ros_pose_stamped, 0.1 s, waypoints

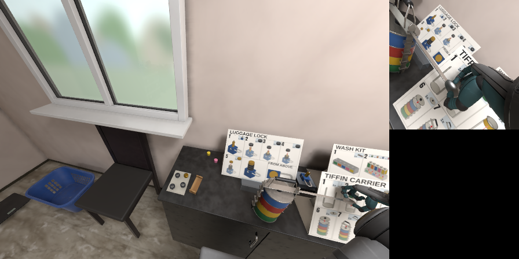R 409 -354 210, 2 15 -99, 95 31 6, 10, tips 13 21 91, 14 55 92, 5 33 55. Base. Head 13 35. Camera 25 177 734, 80 18 -57, 22 -97 0
pose: {position: {x: 0.4092, y: -0.3539, z: 0.2103}, orientation: {x: -0.586, y: -0.807, z: -0.065, w: 0.037}}
gripper: {position: 0.0100}
thumb: {thumb_x: 0.0132, thumb_y: 0.0214, thumb_z: 0.0913}
index: {index_x: 0.0144, index_y: 0.0549, index_z: 0.0923}
middle: {middle_x: 0.0050, middle_y: 0.0331, middle_z: 0.0550}
base: {forward: 0.0000, left: 0.0000, turn_left: 0.000}
head: {pan: 0.226, tilt: 0.611}

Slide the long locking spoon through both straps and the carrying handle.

pose: {position: {x: 0.4078, y: -0.3030, z: 0.2103}, orientation: {x: -0.586, y: -0.807, z: -0.064, w: 0.035}}
gripper: {position: 0.0000}
thumb: {thumb_x: 0.0144, thumb_y: 0.0304, thumb_z: 0.0871}
index: {index_x: 0.0162, index_y: 0.0450, index_z: 0.0874}
middle: {middle_x: 0.0050, middle_y: 0.0330, middle_z: 0.0549}
base: {forward: -0.0002, left: 0.0002, turn_left: 0.000}
head: {pan: 0.210, tilt: 0.619}
